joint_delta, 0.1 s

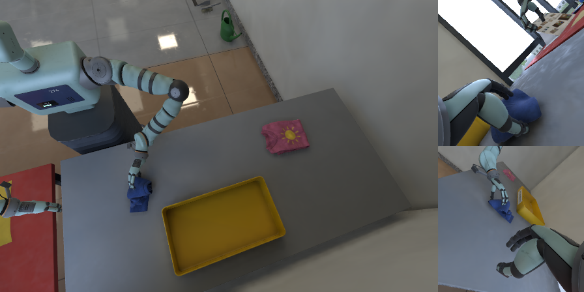R joints 98 64 -94 103 123 -41 -12, 513 -106 133, 0 1 -100, 34 94 1, 34, tips 12 16 104, 18 62 105, 4 63 105. L joints 65 77 -99 126 -27 -52 135, 468 195 31, 49 -25 -84, -75 38 -55, 60, tips 13 -5 105, 18 -77 106, 4 -80 105. Torso joints 214. Base. Camera 787 464 998, -36 16 -92, 31 95 4

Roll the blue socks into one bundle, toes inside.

R501500500500500500500501t500500500i500499500m500500500 L488488507486487490512483t501488499i500509500m500506500 B500500500
